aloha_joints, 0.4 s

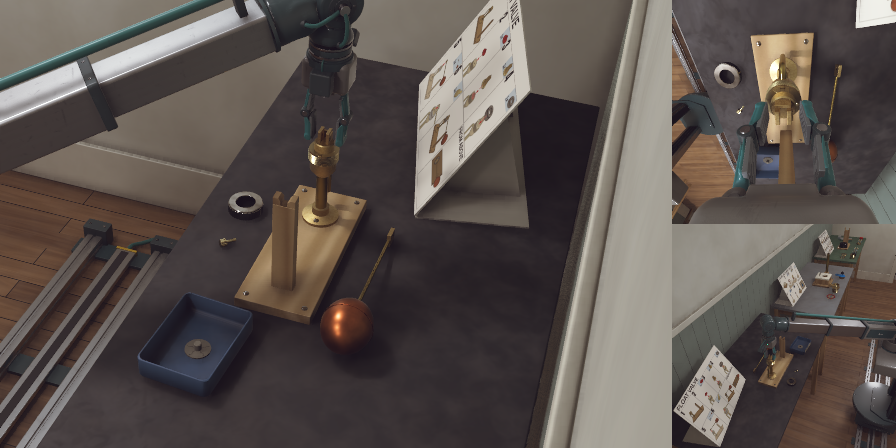R joints -39 106 224 225 0 -106 -51, 731 546 184, 0 0 -100, 100 0 0, 36. Torso joints 488. Camera 1102 -753 1092, -20 75 -63, 95 30 5
[-0.676, 1.854, 0.224, 0.225, 0.000, -1.854, -0.895, 0.38, 0.488]

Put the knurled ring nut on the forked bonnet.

[-0.681, 1.889, 0.225, 0.227, 0.000, -1.889, -0.938, 0.76, 0.488]
